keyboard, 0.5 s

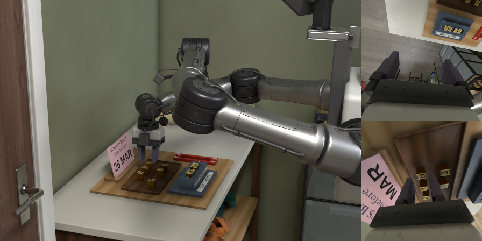R -96 751 1820, 0 100 0, 96 0 -30, 34. L 44 518 1574, 0 100 0, 27 0 96, 94. Camera 815, 0 32 95, 100 -1 0

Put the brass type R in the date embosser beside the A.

R> f17 x20
